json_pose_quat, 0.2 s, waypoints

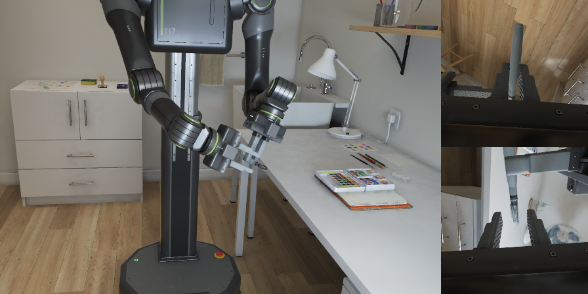R 538 122 201, -19 87 -46, -19 42 89, 34. L 468 140 185, 19 -42 -89, -19 87 -46, 13. Camera 1510 -163 562, -93 19 -31, 19 98 5
{"right": {"position": [0.538, 0.122, 0.201], "rotation": [0.033, 0.133, -0.843, -0.520], "gripper": 0.034}, "left": {"position": [0.468, 0.140, 0.185], "rotation": [0.073, -0.117, 0.964, -0.228], "gripper": 0.013}}

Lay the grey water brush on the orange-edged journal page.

{"right": {"position": [0.537, 0.134, 0.196], "rotation": [0.032, 0.133, -0.843, -0.520]}, "left": {"gripper": 0.003}}
